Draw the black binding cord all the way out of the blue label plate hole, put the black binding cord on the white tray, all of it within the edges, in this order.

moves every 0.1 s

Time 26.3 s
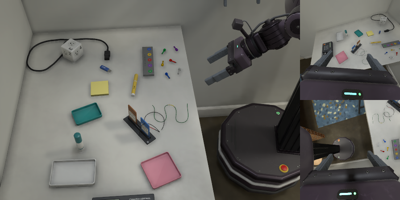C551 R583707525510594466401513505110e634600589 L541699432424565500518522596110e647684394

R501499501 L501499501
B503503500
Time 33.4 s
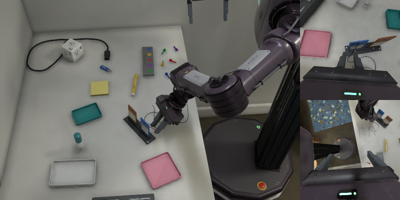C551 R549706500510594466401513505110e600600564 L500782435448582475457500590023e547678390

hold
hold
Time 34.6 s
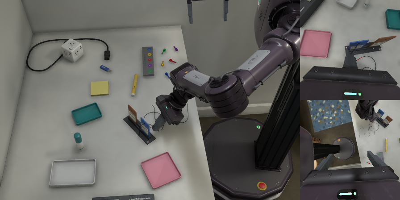C551 R549707500510594466401513505110e600600564 L500782435448582475457500590000e547678390

L504496505
L507493510
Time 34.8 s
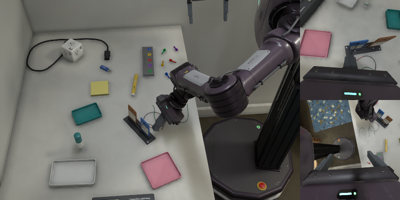C551 R549707500510594466401513505110e600600564 L500781435448582476457500590000e547679390

L512489517
L516485523
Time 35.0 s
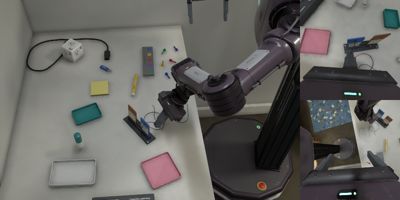C551 R549707500510594466401513505110e600600564 L503779439448582476458500591000e545679392

L518481525
L518478525e479494528
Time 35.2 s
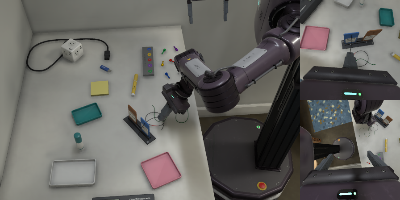C551 R549707500510594466401513505110e600600564 L506775444447582476458500591000e542680396

L517474523e477483532
L516471520e477467538
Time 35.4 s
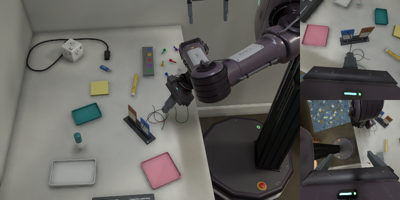C551 R549707500510594466401513505110e600600564 L510769450447582476458499591000e537676403

L515471517e481456540
L513472515e487455540
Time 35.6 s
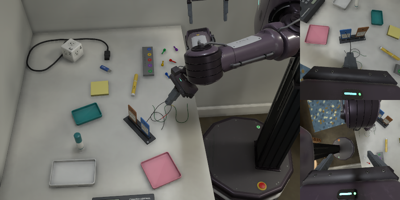C551 R549706500510594466401513505110e600600564 L513763453447582476458499591000e533667412

L511479511499500500500e494467528
L507488506e498481517
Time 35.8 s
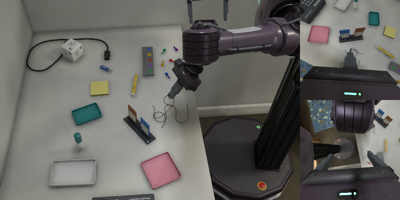C551 R549706501510594466401513505110e600600564 L515759456447581476458499591000e531659419

L504494503e499491508
hold
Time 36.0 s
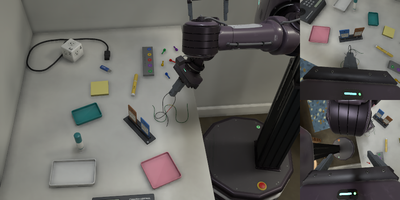C551 R549706501510594466401513505110e600600564 L516757457447581476458500591000e531656421

hold
hold
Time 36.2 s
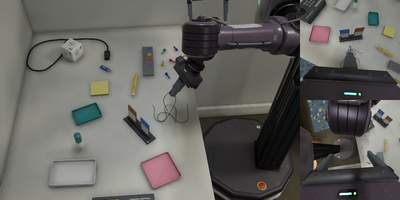C551 R549707500510594466401513505110e600600564 L516757457447581475458500591000e531657421

hold
hold
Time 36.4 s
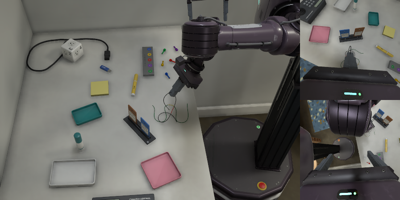C551 R549707500510594466401513505110e600600564 L516757457447581475458500591000e531657421

hold
hold
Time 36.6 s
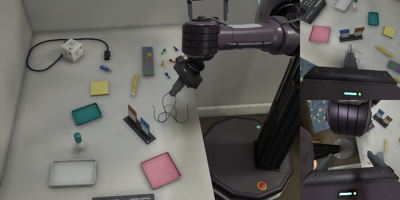C551 R549707501510594466401513505110e600600564 L516757457447581475458500591000e531657421

hold
hold
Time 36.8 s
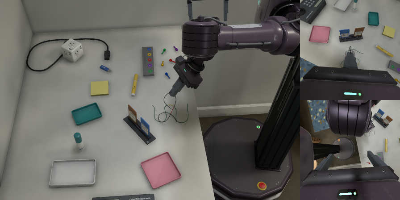C551 R549707500510594466401513505110e600600564 L516757457447581475458500591000e531657421

hold
hold
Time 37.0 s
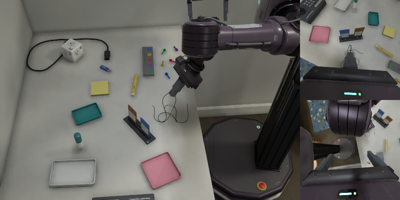C551 R549706500510594466401513505110e600600564 L516757457447581475458500591000e531657421

hold
hold
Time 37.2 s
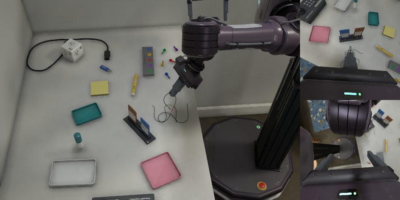C551 R549706500510594466401513505110e600600564 L516757457447581475458500591000e531657421

hold
hold
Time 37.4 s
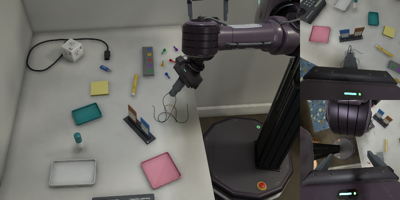C551 R549706500510594466401513505110e600600564 L516757457447581475458500591000e531657421

L501497500e501495501
L500493500e503489502
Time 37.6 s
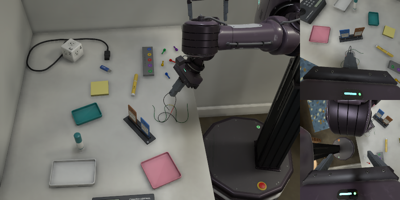C551 R549707500510594466401513505110e600600564 L516757457447581475458500591000e531656421

L500487500500501501500e505482501
L499482500500502501500e508474500
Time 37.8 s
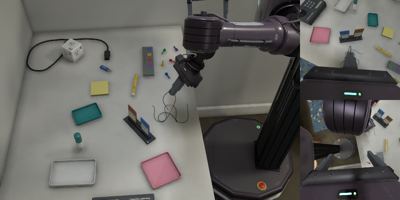C551 R549707500510594466401513505110e600600564 L516754457447581476458500591000e532652422

L498476499500503501500e512466499
L498471499500504501500e517462496
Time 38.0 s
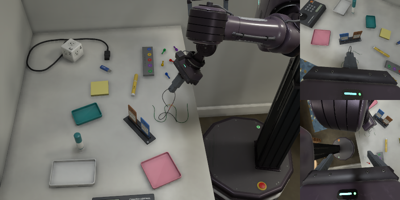C551 R549706500510594466401513505110e600600564 L515749456446581477461499592000e535644421

L497465498500504501500e522466485
L497459497500504501500
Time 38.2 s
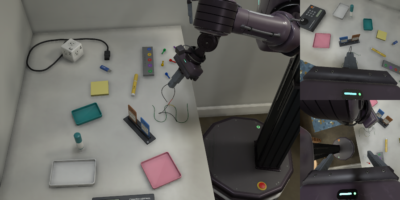C551 R549707501510594466401513505110e600600564 L514741456444580479464499593000e539636419

L496452497499505501500
L495448497499506501500e537475468
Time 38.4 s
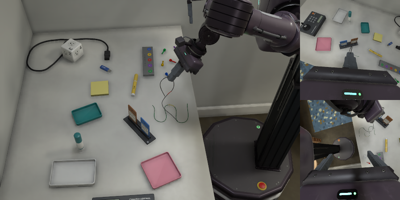C551 R549707501510594466401513505110e600600564 L513731455443580481467499594000e546631411

L494448497500507502500e543475469
L493447497500507502500e542485468
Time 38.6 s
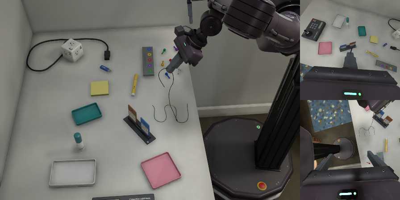C551 R549706500510594466401513505110e600600564 L511719454441579484472499596000e556625404

L491451495500506502500e535498468
L487456492500506502500e525510469
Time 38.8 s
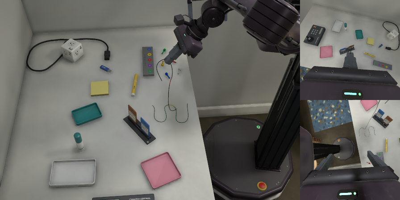C551 R549706500510594466401513505110e600600564 L510711454439578486476499597000e565625397

L483462489499506501500e518516472
L479468486499506501500e515517476
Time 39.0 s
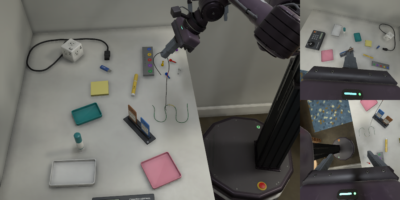C551 R549706500510594466401513505110e600600564 L506700451438578490482498598000e569628390

L475474483500506502500e513519478
L471479480500506503500e509521480
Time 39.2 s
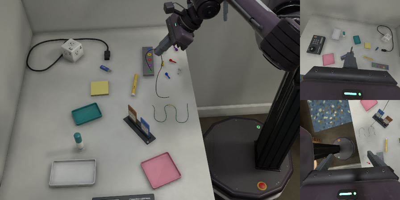C551 R549706500510594466401513505110e600600564 L500694447437577493487498599000e572633385

L467485477499506503500e501528482
L464491474499506502500e499529484
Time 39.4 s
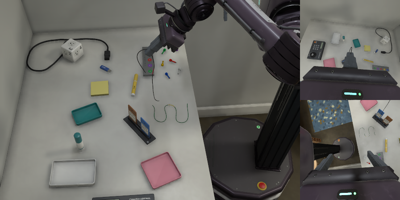C551 R549706500510594466401513505110e600600564 L492690441435576496492498600000e573639381

L460496471500506502500e499528487
L458498470500506502500e499524490
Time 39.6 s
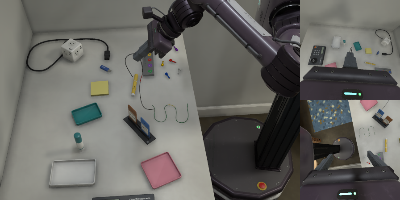C551 R549706500510594466401513505110e600600564 L483689435434575499496498600000e573645378

L458499470499506502500
L458498470499507503500
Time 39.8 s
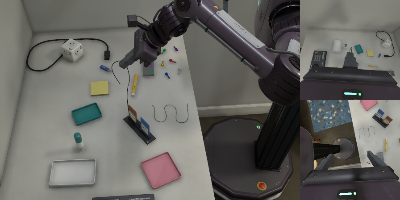C551 R549707500510594466401513505110e600600564 L473690427433575502501498600000e573648377

L459498471500507503500e492510500
L459499471500506502500
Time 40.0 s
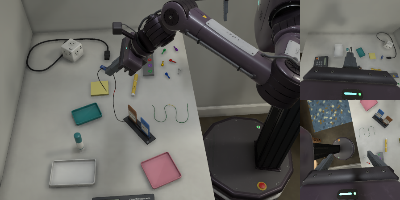C551 R549706500510594466401513505110e600600564 L464690420432574505506498600000e571651376

L459501472500506502500
L460504473500506503500
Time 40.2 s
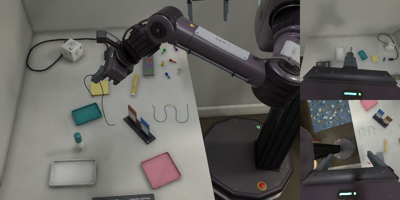C551 R549706500510594466401513505110e600600564 L457690415432573508510499600000e569651378

L463509475499506503500
L466513477499506502500
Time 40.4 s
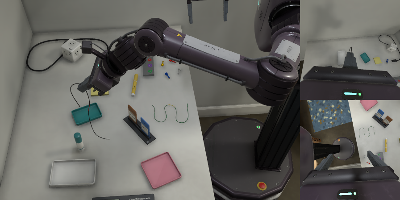C551 R549707500510594466401513505110e600600564 L446692407431572511515499599000e565651379

L470516481500505502500
L473518483500505502500
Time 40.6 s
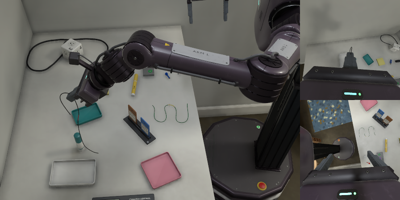C551 R549707500510594466401513505110e600600564 L439696402431571514519499598000e561651382

L478518487500504502500e481512510
L483518490500503502500e483512509
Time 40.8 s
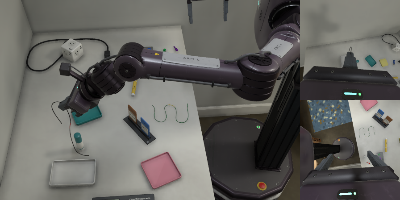C551 R549706500510594466401513505110e600600564 L434700399431571516522500598000e557654384

L488518493500503501500
L492515495
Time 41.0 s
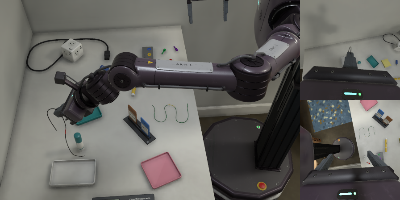C551 R549707500510594466401513505110e600600564 L430705396431570518525500597000e555655385

L496511497500501501500
L498506499
